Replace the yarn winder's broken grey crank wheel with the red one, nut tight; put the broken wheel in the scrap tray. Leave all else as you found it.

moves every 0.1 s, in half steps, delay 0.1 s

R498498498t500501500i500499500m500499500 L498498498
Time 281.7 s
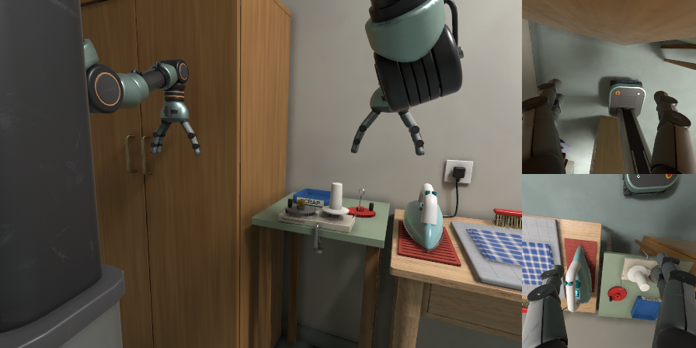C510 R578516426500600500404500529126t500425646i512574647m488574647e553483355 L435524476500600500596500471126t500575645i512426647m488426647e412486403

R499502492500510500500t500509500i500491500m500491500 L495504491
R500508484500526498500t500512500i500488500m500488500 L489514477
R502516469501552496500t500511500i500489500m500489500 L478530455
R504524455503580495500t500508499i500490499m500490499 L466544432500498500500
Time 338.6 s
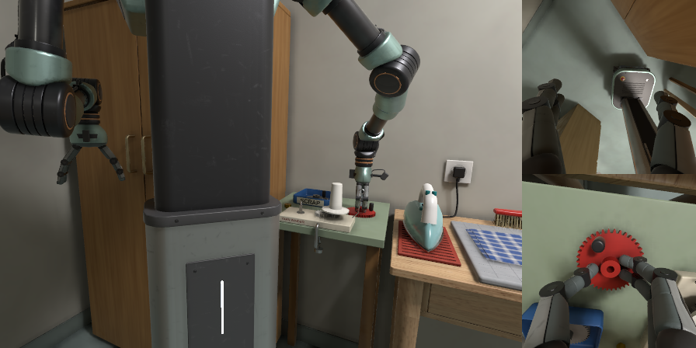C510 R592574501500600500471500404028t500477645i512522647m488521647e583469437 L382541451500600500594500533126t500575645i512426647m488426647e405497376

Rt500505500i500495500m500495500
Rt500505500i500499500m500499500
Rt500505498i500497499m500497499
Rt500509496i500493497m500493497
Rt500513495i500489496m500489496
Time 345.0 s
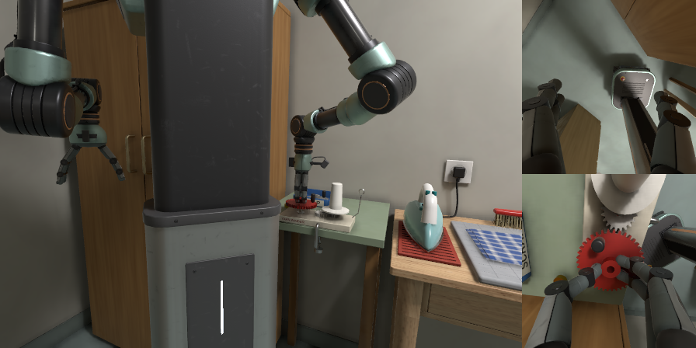C510 R536562483500600499477499403017t500483645i512517647m488517646e570481416 L382541451500600500594500533126t500575645i512426647m488426647e405497376

Rt500511496i500489496m500490497
hold
hold
hold
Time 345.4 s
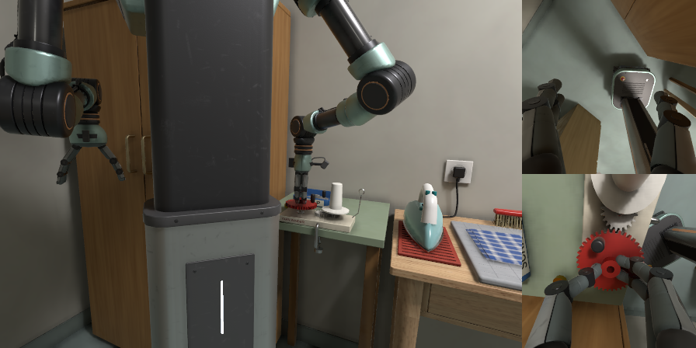C510 R536563483500600499477499403017t500483645i512517646m488517646e570481416 L382541451500600500594500533126t500575645i512426647m488426647e405497376

hold
R500500500
hold
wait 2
R500504500
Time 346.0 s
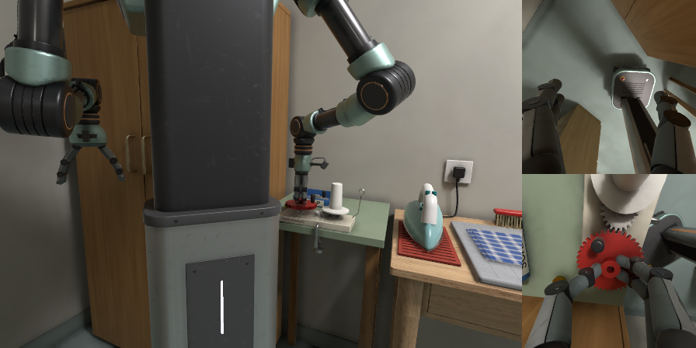C510 R536563483500600499477499403017t500483645i512517646m488517646e569482416 L382541451500600500594500533126t500575645i512426647m488426647e405497376

R500510500
R500512500
R500512500
R502510500
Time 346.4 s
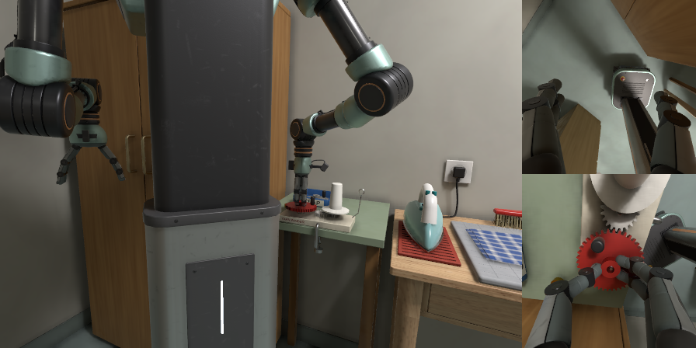C510 R536566483500600499477499403017t500483645i512517646m488517646e568483416 L382541451500600500594500533126t500575645i512426647m488426647e405497376

R502508500
R500508500
R500508500
R502506500
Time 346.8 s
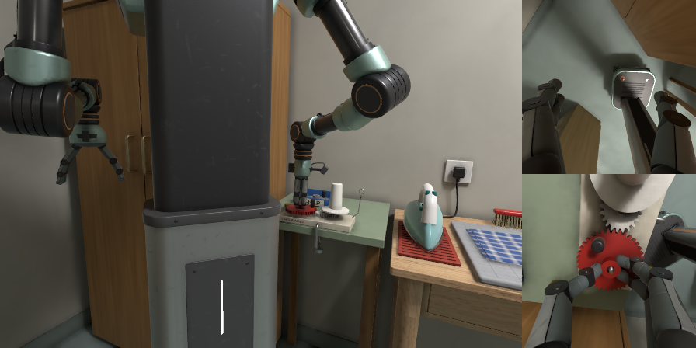C510 R536568483500600499477499403017t500483645i512517646m488517646e567484416 L382541451500600500594500533126t500575645i512426647m488426647e405497376

R502504500
hold
hold
R500500500500498500500t500509497i500492497m500492497
R500500500500494500500t500503499i500497499m500497499
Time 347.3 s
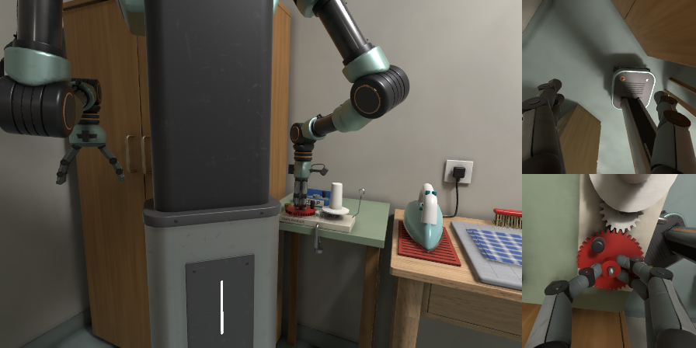C510 R536568483500600499477499403017t500483645i512517646m488517646e566484415 L382541451500600500594500533126t500575645i512426647m488426647e405497376

R502500500500494500500t500499500i500501500m500501500
R502498500500494500500t500498500i500502500m500502500
R500484498t500496500i500503500m500503500
R498468502500498500500t500495500i500503500m500504500
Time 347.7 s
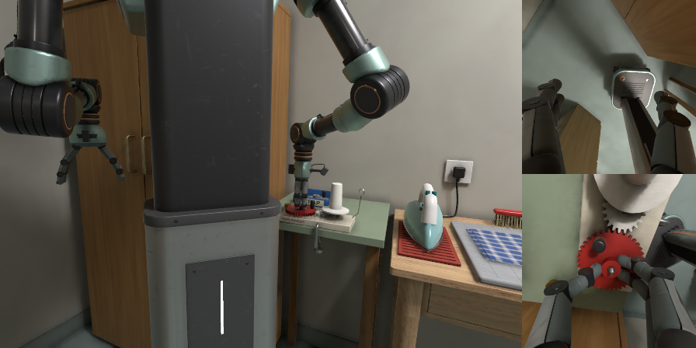C510 R536568484500600499481499402021t500481645i512520647m488520647e567484416 L382542451500600500594500533126t500575645i512426647m488426647e405497376

R493454525500496500500t500492500i500508499m500508499
R487456552500494500500t500493500i500506500m500507500
R481476579502492500500m500504500
R475502596502490500500
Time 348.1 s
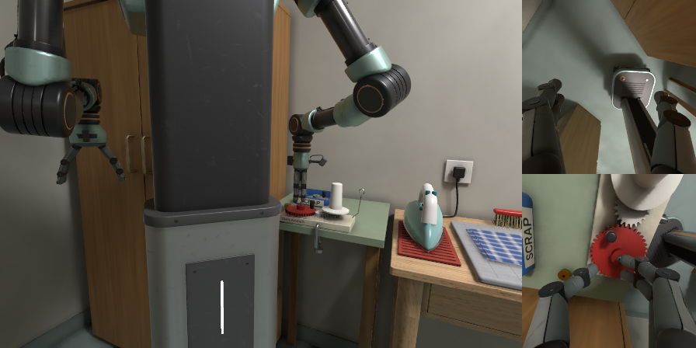C510 R534560491500600499484499401036t500473645i512526646m488526646e566485424 L382541451500600500594500533126t500575645i512426647m488426647e405497376

R471518601500490500500
R473526597500490500500
R481534569502494500500
R491536536502496500500
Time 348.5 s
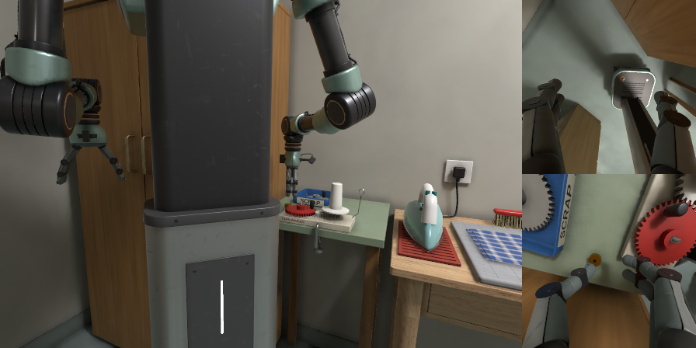C510 R529564512500600499491499400038t500472645i512527647m488527647e551492439 L382542451500600500594500533126t500575645i512426647m488426647e405497376

R497522510
hold
hold
R500498498
